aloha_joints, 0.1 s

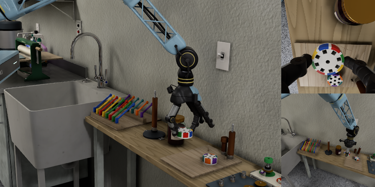R joints 1 59 -4 79 5 42 -35, 853 -51 110, 1 0 -100, 88 47 1, 60, tips 0 -44 176, 30 114 166, 0 40 178, -30 114 166. Torso joints 603. Camera 579 -1424 612, 7 96 -25, 100 -7 1
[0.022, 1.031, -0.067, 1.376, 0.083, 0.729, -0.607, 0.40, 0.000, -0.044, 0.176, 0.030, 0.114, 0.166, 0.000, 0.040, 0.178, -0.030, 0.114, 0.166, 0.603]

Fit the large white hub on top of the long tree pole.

[-0.077, 0.969, -0.166, 1.433, 0.194, 0.748, -0.248, 0.30, 0.000, -0.028, 0.173, 0.030, 0.109, 0.170, 0.000, 0.018, 0.173, -0.030, 0.109, 0.170, 0.603]
